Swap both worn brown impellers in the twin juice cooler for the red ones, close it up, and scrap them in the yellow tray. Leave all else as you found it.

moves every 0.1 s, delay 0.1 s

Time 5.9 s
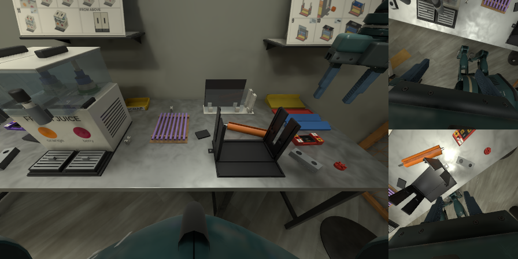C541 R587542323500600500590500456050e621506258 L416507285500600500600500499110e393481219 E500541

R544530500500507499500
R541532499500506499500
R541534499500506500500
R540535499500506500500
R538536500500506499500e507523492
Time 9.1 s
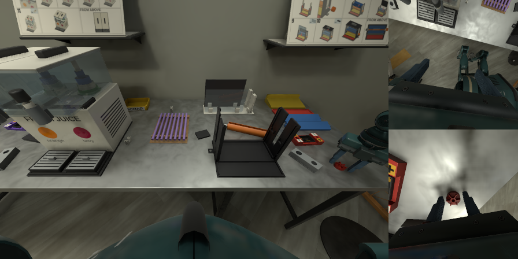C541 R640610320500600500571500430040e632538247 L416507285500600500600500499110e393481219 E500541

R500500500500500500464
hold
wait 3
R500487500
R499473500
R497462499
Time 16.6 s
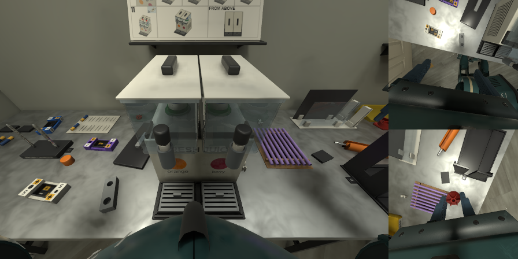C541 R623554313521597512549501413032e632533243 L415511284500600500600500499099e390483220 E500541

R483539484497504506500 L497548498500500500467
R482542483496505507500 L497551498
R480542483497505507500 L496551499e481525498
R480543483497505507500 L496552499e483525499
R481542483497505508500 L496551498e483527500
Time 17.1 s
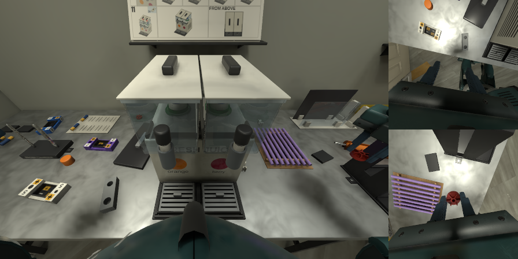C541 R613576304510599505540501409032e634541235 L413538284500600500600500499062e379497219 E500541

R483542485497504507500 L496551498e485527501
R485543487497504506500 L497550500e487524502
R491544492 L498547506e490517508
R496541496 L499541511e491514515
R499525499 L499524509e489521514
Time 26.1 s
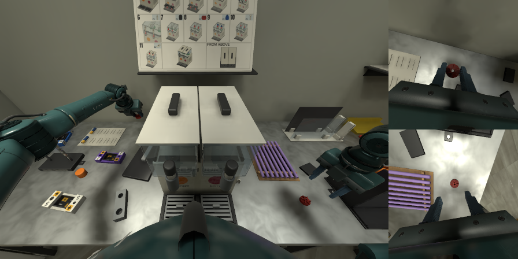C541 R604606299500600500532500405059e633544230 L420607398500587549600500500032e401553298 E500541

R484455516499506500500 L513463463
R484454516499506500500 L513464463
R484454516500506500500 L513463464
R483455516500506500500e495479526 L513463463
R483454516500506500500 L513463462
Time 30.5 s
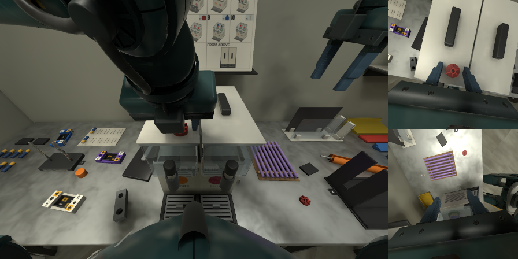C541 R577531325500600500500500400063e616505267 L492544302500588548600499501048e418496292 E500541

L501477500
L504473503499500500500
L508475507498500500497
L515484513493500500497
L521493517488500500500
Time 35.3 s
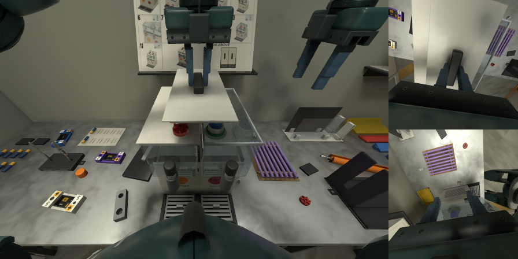C541 R564532328500600500500500400063e611501272 L498531324501600500600499499021e433497296 E500541

R449501511 L450499496e455501486
R449501511 L449500496e457498481
R450501511 L450499496e459502481
R449501510 L450499497e461507482
R452502510 L450499497e464505478
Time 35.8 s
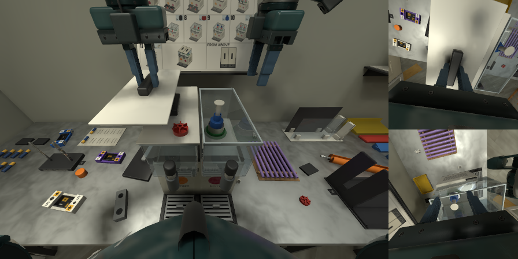C541 R535532334500600499500499400063e592495284 L470531322501600500600499499021e408498289 E500541

R461505509 L450499497e466504474
R472510506 L451499496e469506475
R485515503 L452499497e472505474
R495518501 L456499497e476506476
R500513500500500500500 L468499498e483507484
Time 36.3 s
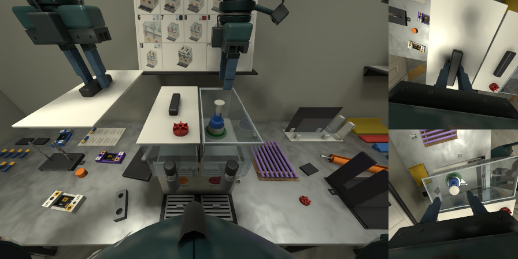C541 R519538337500600499500499400063e578494291 L442531320501600500600499499021e389501275 E500541

L480499499
L490499500
hold
hold
hold
hold
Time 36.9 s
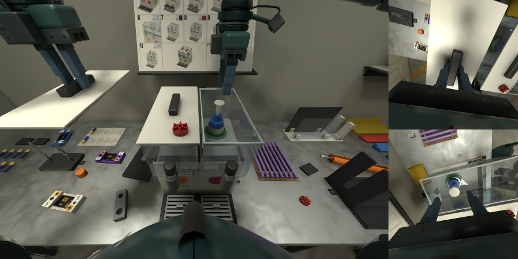C541 R519540337500600499500499400063e578495292 L434531320500600499600500499021e384504270 E500541

R498514499
R497530499
R497541499 L500500500
R498547499501500500500
R499545500e504513507
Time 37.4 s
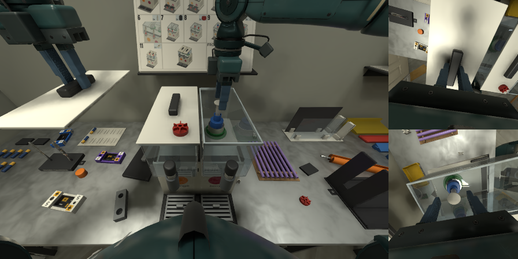C541 R518554337500600500500500400063e580499294 L434531319501600499600499499021e384504270 E500541

R500538500500500500500
R500527500
R500518500
R500509500
hold
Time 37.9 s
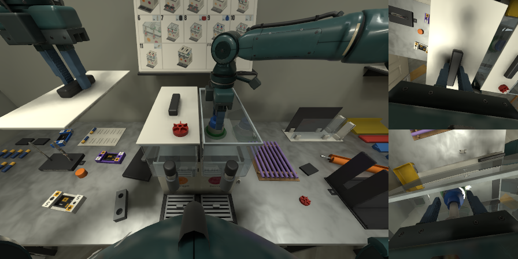C541 R517570337500600500500500400063e581506297 L434531319501600499600499499021e384504270 E500541

hold
R500499500500500500460
R500499500500500500460
R500500500500500500460
R500500500500500500460
R500500500500500500490
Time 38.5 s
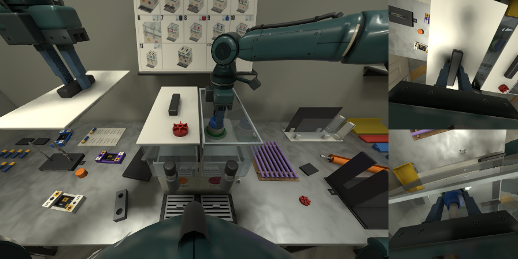C541 R518570337500600500500500400045e582506298 L434531319501600499600499499021e384504270 E500541

R500500500500500500490
R500499500500500500490
R500493500
R500486500
R500482498
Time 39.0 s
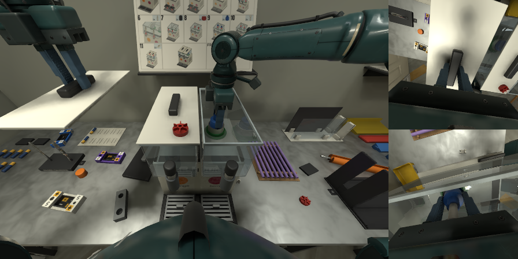C541 R518569337500600500500500400044e582506297 L434531319501600499600499499021e384504270 E500541

R500481496
R500487488
R500494479e507491491
R500498467e510490488
R500500460e513491488
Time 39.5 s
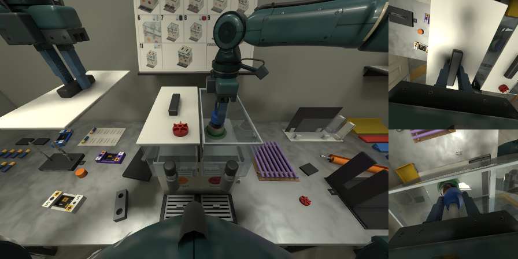C541 R518562331500600500500500400044e583501294 L434531319501600499600499499021e384504270 E500541

R500504463
R500509473
R500519485
R500526493
R500525497
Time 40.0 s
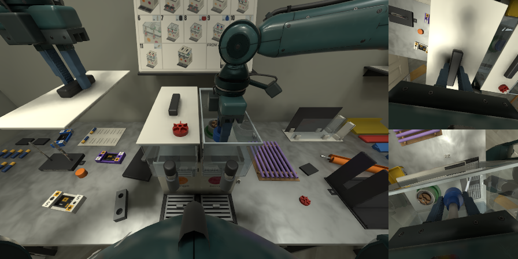C541 R517566315500600500500500400044e588500291 L434531319501600499600499499021e384504270 E500541

R500519499
R500514500
R500509501
R500504500
hold
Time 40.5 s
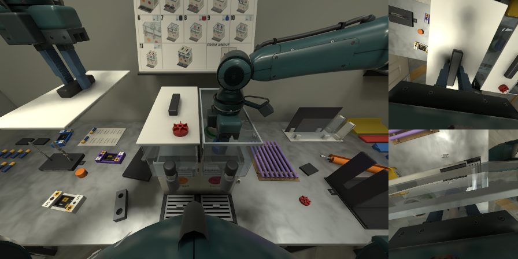C541 R517576314500600500500500400044e588504293 L434531319501600499600499499021e384504270 E500541

hold
hold
R500501500500500500516
hold
hold
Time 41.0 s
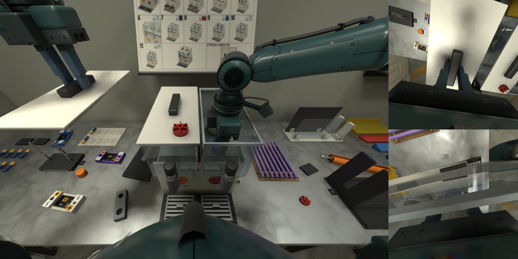C541 R517576314500600500500500400053e588504293 L434531319501600499600499499021e384504270 E500541

hold
R500492500
R500477500e500489493
R500463500e500484489
R500453499e500483487
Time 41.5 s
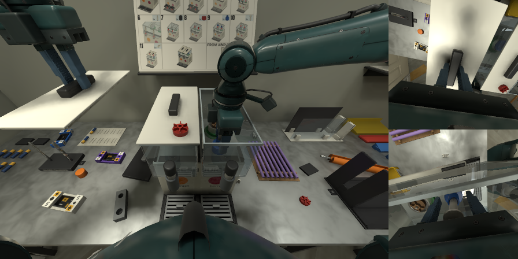C541 R517570314500600500500500400060e588502292 L434531319501600499600499499021e384504270 E500541

R500455501500500500483
R500466504
R500480513
R500491526
R500497536
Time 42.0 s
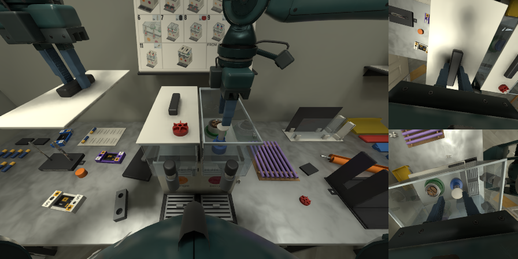C541 R517551319500600500500500400043e587495288 L434531319500600500600500499021e384504270 E500541

R500500542
R500504537e485506512
R501510525
R501521512
R500536505
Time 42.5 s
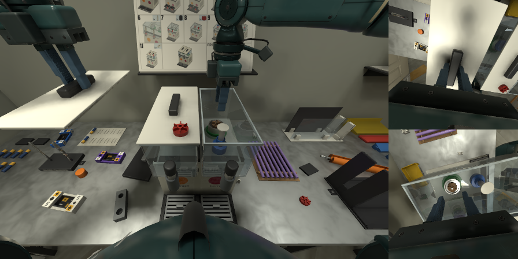C541 R518554336500600500500500400043e581499294 L434531319501600499600499499021e384504270 E500541

R500540501
R500534500
R500523500e500506503
R500515500
R500507500500500500500
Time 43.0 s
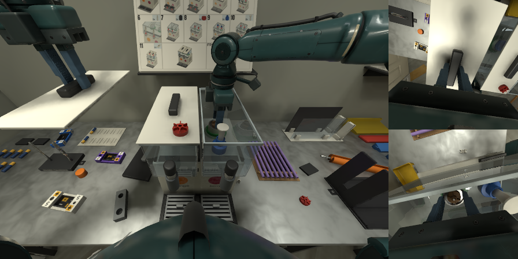C541 R518571337500600500500500400043e582506298 L434531319501600499600499499021e384504270 E500541

hold
R501503500500500500460
R501503500500500500460
R501503501500500500461
hold
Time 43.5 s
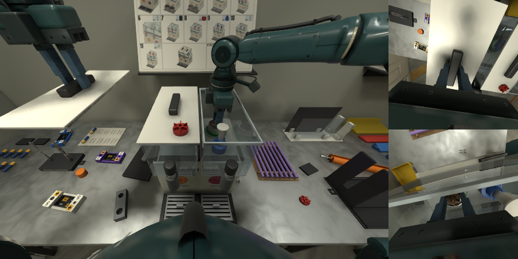C541 R517572337499600500500500400032e582506298 L434531319501600500600499499021e384504271 E500541

hold
hold
R500495501
R500487501
R500480500
R500475500
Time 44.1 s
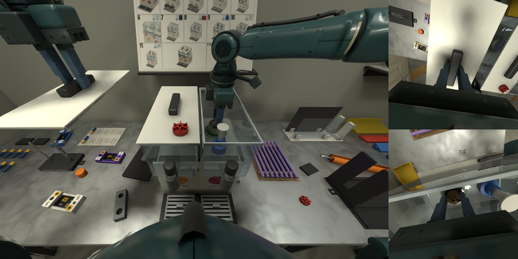C541 R517568337500600500500500400032e582506297 L434531319501600499600499499021e384504270 E500541

R500464500
R500454500
R500448500e491480490
R500449499e490479489
R504459496
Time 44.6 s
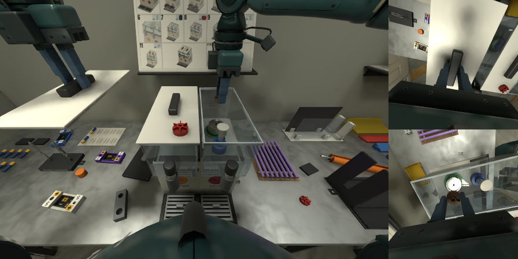C541 R518545337500600500500500400032e580498293 L434531319500600499600500499021e384504270 E500541

R510472493
R519486488
R528498482
R537506477
R543510474
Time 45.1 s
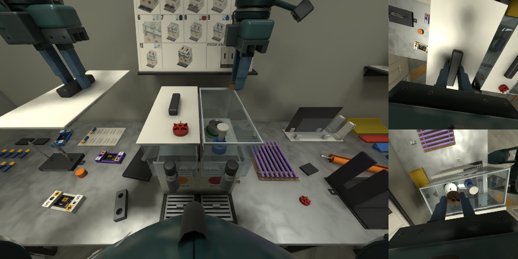C541 R528536330500600501500501400032e586494287 L434531319501600499600499499021e384504270 E500541

R544513473e543511474
R544515472e541513472
R542519473
R539525476
R535533478
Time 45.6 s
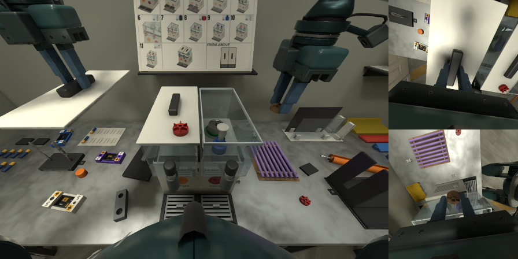C541 R552544315500600501500501400032e610501273 L434531319501600499600499499021e384504270 E500541

R530539481
R523545486
R517549489
R513551492e511521489
R509551495
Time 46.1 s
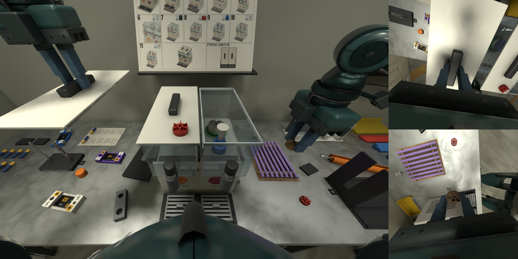C541 R565568307500600500500500400032e624518262 L434531319501600499600499499021e384504270 E500541

R508552495
R508552495
R509552495
R508552495500500500500
R508553495
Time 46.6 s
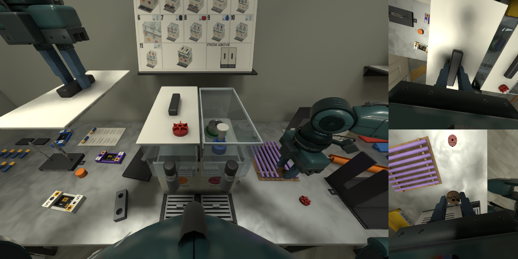C541 R570598304500600500500500400032e628529258 L434531319501600499600499499021e384504270 E500541

R508552496e502523500
R506552497
R503550498
R501539500e497514510 Le499500500
R501529500
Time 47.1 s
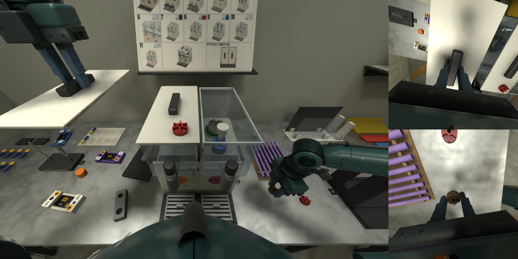C541 R573626302500600500500500400032e628539261 L434531319501600500600499499021e384504270 E500541

R500519500
R500512500
R500505500
hold
R500500500
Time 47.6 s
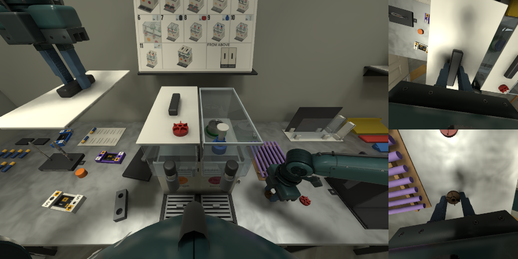C541 R573634302500600500500500400032e627543264 L434531319501600499600499499021e384504270 E500541

hold
R500500500500500500516
hold
hold
hold
R500498500
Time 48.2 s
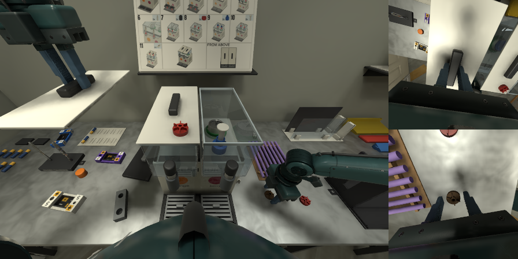C541 R573634302500600500500500400048e627543264 L434531319501600499600499499021e384504270 E500541

R500485500
R500469500
R499457500
R497450500500500500503
R496448499
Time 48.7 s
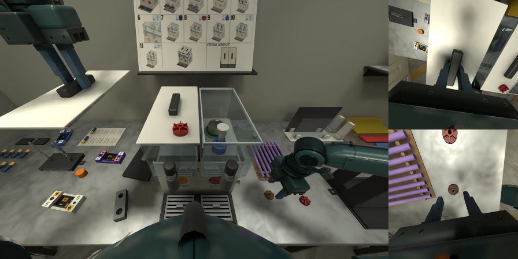C541 R573619303500600501500501400048e629540259 L434531319501600499600499499021e384504270 E500541

R495448499e501486494
R494447500
R494447500
R494448500
R494448500
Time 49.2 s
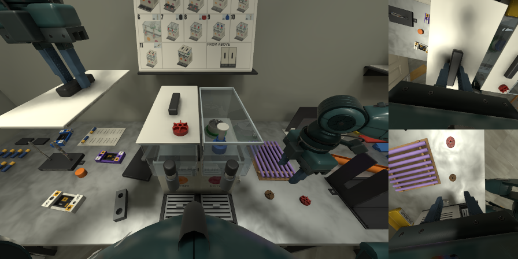C541 R570589302500600501500501400051e630533256 L434531319501600499600499499021e384504270 E500541

R494447500
R493448500e494479508
R490448500e491475511
R486450500
R478454499
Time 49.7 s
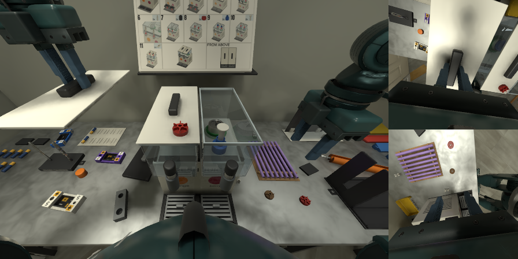C541 R565561302500600501500501400051e627523260 L434531319500600499600500499021e384504270 E500541

R470457499
R462464500e474463520
R457472500e469456514
R453479499e465457512
R451485499e463466516
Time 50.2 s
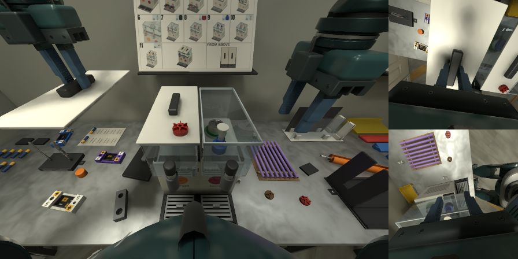C541 R546540302500600500500500400051e614504270 L434531319500600499600500499021e384504270 E500541

R449488500e461473519
R449488500
R449489499
R449489499
R448489499
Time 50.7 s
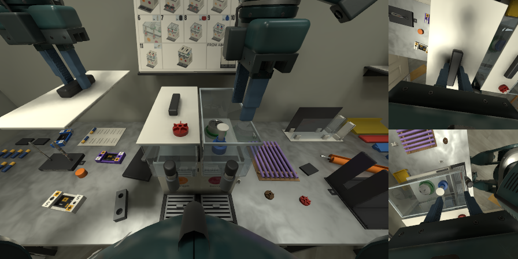C541 R517534301500600500500500400051e592489279 L434531319500600499600500499021e384504270 E500541

R450490499e453486507
R455492499
R462495499
R477502500
R491508501
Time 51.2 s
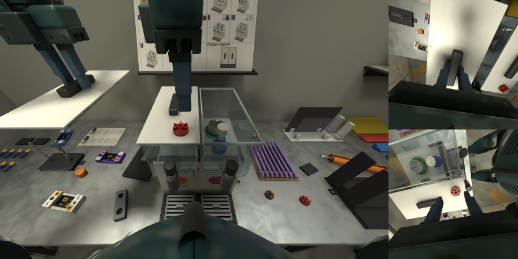C541 R493530300500600500500500400051e567483284 L434531319500600499600499499021e384504270 E500541

R498507501
hold
hold
hold
R501500500
hold
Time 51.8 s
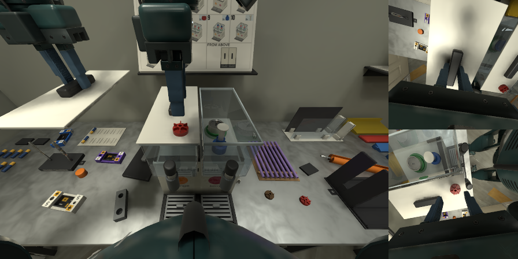C541 R492532301500600500500500400051e565483285 L434531319501600499600499499021e384504270 E500541

hold
hold
R500514497
R499526495e501502502
R499527496
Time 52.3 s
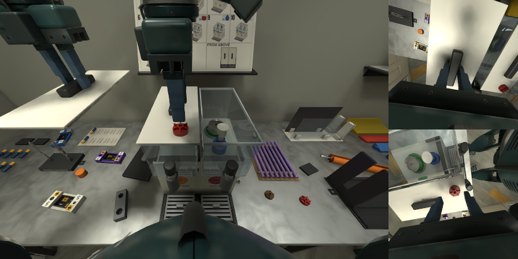C541 R492536300500600500500500400051e566484285 L434531319501600499600499499021e384504270 E500541

R500523498e499500500
R500516500e499498498
R500510500
hold
hold
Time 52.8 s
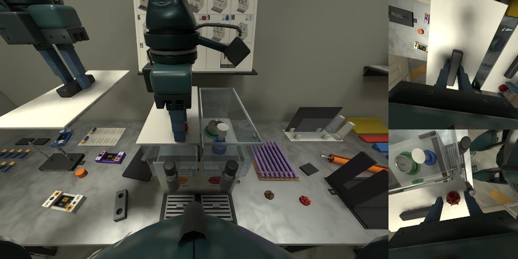C541 R491546299500600500500500400051e565484285 L434531319501600499600499499021e384504270 E500541

R500500500501501500460
R500500500501501500460
R500500500500500500460
R500500500500500500460
hold
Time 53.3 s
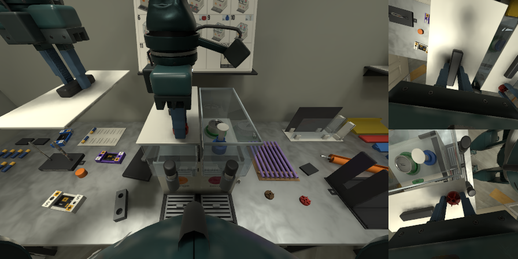C541 R491546299500600500500500400033e565484285 L434531319501600499600499499021e384504270 E500541

hold
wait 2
R501487500
R501474501
R504472505
R508478511
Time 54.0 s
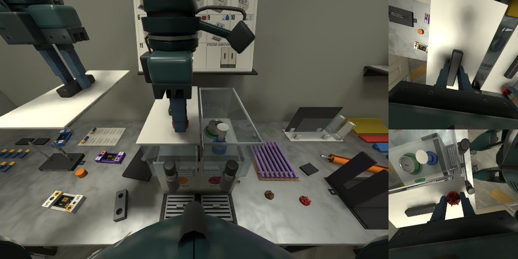C541 R492540299500600501499501400032e566483284 L434531319501600499600499499021e384504270 E500541

R514486521
R520493529499499500500
R525498535e512508506
R527500539
R528500539
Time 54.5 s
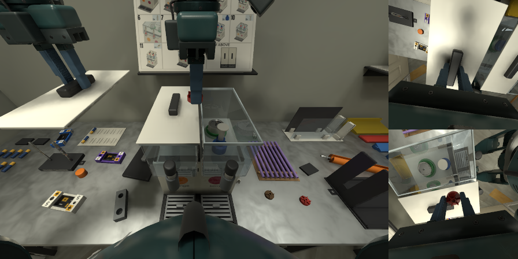C541 R500533312499600499500499400032e571485285 L434531319501600499600499499021e384504270 E500541

R528501539
R525502536
R522504532
R516512523
R510521514e504507505
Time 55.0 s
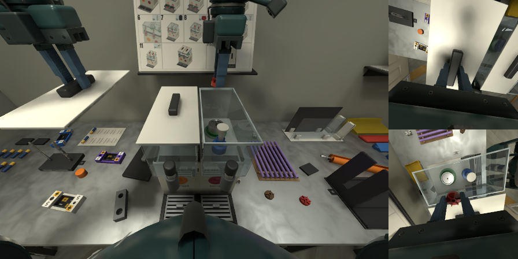C541 R515534333500600499500499400032e576492290 L434531319501600499600499499021e384504270 E500541

R505532507
R502541502
R500545500
R500543500
R500533500e502509505
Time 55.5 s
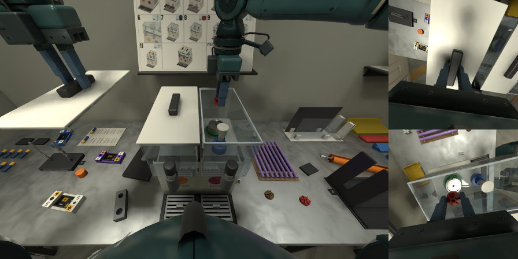C541 R518553337500600500500500400032e580498294 L434531319501600499600499499021e384504270 E500541

R500522500
R500515499
R500512499500500499500
R500507500
hold
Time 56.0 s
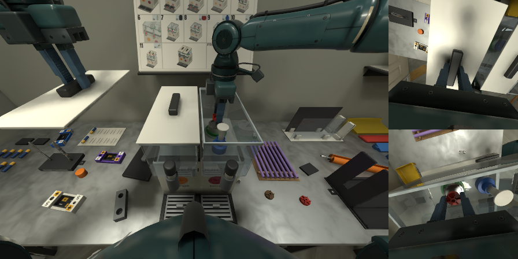C541 R518566337500600500500500400032e580502296 L434531319500600499600499499021e384504270 E500541

hold
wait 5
R500502499
R500504499
R500506500
R500506500
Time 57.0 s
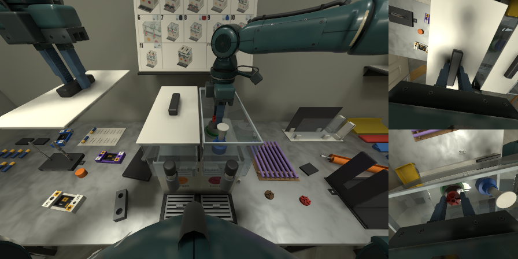C541 R518567336501600500501500400032e581503296 L434531319501600499600499499021e384504270 E500541

R500505500
R500505500
R500505500
R500505500
R501506500
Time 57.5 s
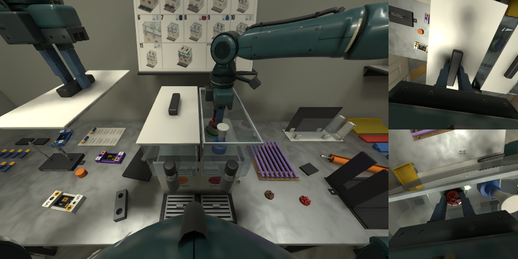C541 R517570336501600500501500400032e581504297 L434531319501600499600499499021e384504270 E500541

R501505500
hold
hold
R500501500500500500511
hold
